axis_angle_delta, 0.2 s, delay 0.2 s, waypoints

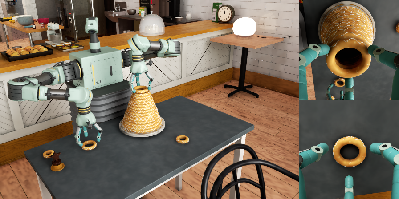R 407 -286 44, 0 0 -100, -68 -73 -1, 84, tips 0 -50 146, 43 25 146, -44 25 146. L 419 42 237, 3 3 -100, 80 60 4, 78, tips 0 46 146, 41 -24 147, -41 -24 146. Base. Camera 1534 -763 759, -73 56 -40, 62 78 -3

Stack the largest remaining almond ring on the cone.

right position: -0.1 -0.2 -2.6; rotation: -0.58 0.20 0.79 0.6; gripper: 7.5; thumb: 0.0 0.4 0.0; index: -0.5 -0.3 0.0; middle: 0.5 -0.3 0.0
left position: 0.1 0.2 -0.4; gripper: 8.0; thumb: 0.0 0.2 0.0; index: 0.2 -0.1 0.0; middle: -0.2 -0.1 0.0
base: 0.0 -0.1 -0.1
